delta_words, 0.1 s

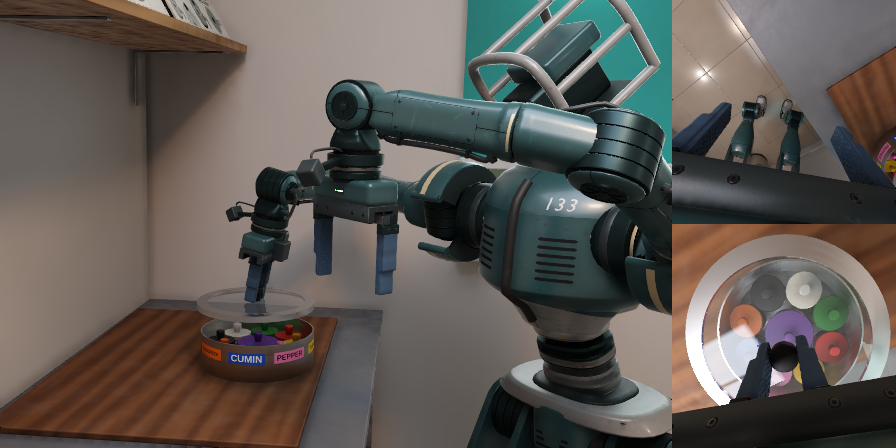R -143 352 1382, -18 98 6, 34 0 94, 27. L 26 208 923, 0 100 0, -61 0 79, 110. Base. Camera 1361, 0 15 99, 100 -3 0

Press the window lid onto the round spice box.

R right 3 away 3 tipaway 0 close 27 L right 0 B500500500
